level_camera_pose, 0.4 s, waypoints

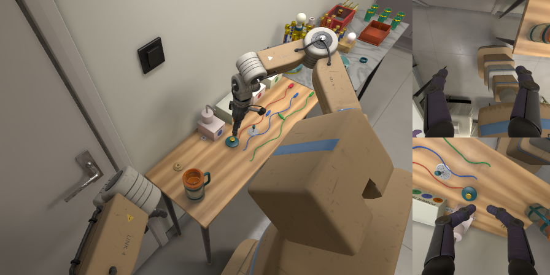R 80 827 677, -6 100 1, -32 -1 -95, 20, tips 0 -18 146, 0 18 147. L -188 709 231, 0 100 0, 56 0 83, 126, tips 0 75 146, 0 -74 147. Base. Camera 985, -4 79 61, 100 5 0
R520707419494600501468499405020t500500500i500500500 L453677308500600500556500583126t500500500i500500500 B500500500

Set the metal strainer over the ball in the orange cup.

R542724446500600500468500405019t500501500
